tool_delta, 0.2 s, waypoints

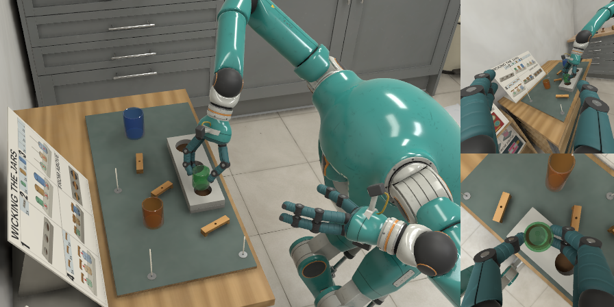R -30 951 1076, -24 89 -39, -87 -1 49, 37, tips 0 -26 145, 12 28 147, -12 27 147. L 172 729 756, -82 7 56, 55 33 77, 126, tips 0 75 145, 12 -74 147, -12 -74 147. Camera 1040, 3 64 77, 100 -4 0

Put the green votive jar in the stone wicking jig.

R500500503500500500485t500510497i500493498m500492498 L501500500500500500500
